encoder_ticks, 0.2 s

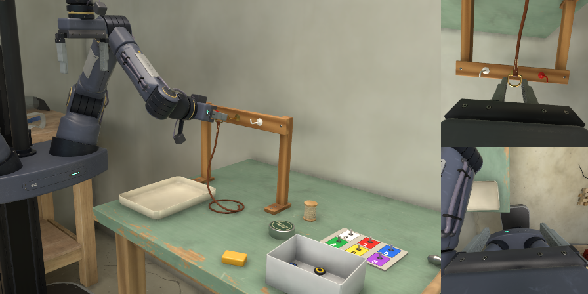R joints -49 22 -7 73 -12 99 42, 377 -15 427, 0 0 -100, 0 -100 0, 110. L joints -30 53 -26 79 -72 86 -56, 570 305 279, 10 96 -28, -99 10 0, 31. Torso joints 527. Camera 1330 -682 523, -58 77 -26, 79 61 2
1493,2298,1967,2880,1908,3169,2521,110,1706,2648,1750,2945,1228,3026,1416,31,527

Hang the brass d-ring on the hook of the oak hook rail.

1493,2298,1967,2880,1908,3169,2521,110,1706,2649,1750,2945,1226,3026,1413,0,527
